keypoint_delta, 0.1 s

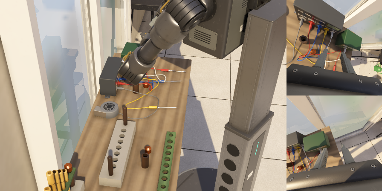R 55 1006 1909, -55 82 18, 31 0 95, 40. L 19 1047 1666, -45 81 39, 13 -37 92, 40. Base. Camera 1221, 0 62 79, 100 0 0

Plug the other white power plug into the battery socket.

R500500499 L501499499 B500500500
